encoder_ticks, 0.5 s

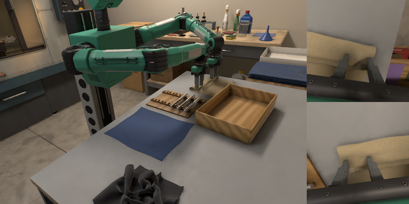R joints 93 -7 -97 73 -85 84 -86, 550 181 29, 0 -1 -100, 24 97 -1, 39. L joints 110 55 -120 100 99 -75 27, 592 349 30, 1 0 -100, 24 97 0, 40. Torso joints 498. Base. Camera 858 -877 514, -45 76 -48, 87 48 -6
3107,1963,947,2879,1079,3009,1072,39,3300,2673,684,3185,3172,1199,2354,40,498,0,0,2048

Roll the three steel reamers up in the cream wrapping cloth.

3104,1961,945,2841,1079,3012,1036,39,3285,2645,694,3145,3178,1199,2343,40,498,0,0,2048
